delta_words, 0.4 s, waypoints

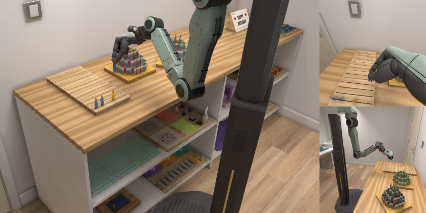R -184 711 1448, -43 86 -27, -55 -1 83, 0, tips 19 47 149, 22 64 151, 8 53 80, -13 50 71. Base. Camera 914, 2 56 83, 100 -4 0

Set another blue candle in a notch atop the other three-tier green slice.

R right 20 up 23 away 90 ccw 1 open 1t501507498i501494498m500500500r500500500
